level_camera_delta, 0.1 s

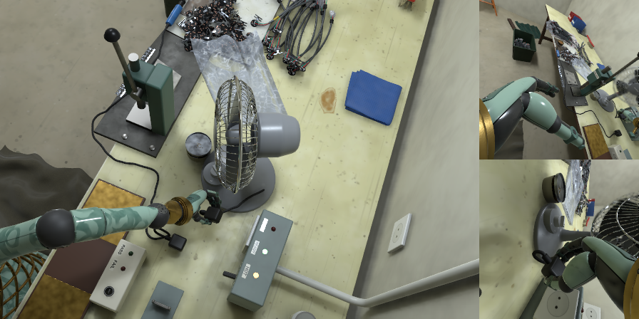R 48 1106 347, 57 79 -22, 36 0 93, 30, tips 13 18 104, 20 61 105, 5 61 105. L -537 879 602, 77 36 -52, -36 -43 -83, 81, tips 13 10 103, 18 -89 104, 3 -89 105. Camera 1189, 10 91 41, 99 -11 0

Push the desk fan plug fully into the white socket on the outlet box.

R503490486492500483485t503528490i499486496m499485495 L500500499500500500500
